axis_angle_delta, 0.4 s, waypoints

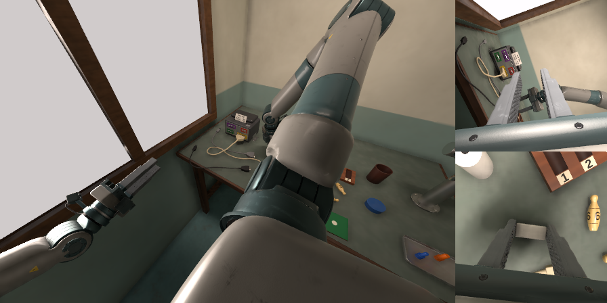R 147 -729 28, -19 -18 -97, -71 71 0, 50. L 476 -274 209, -3 -100 6, -17 6 98, 32. Camera 92 -77 592, 34 -66 -67, -89 -46 0

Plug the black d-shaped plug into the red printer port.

right position: 0.8 0.2 0.0; rotation: 0.01 0.00 -1.00 18.5; gripper: 4.5
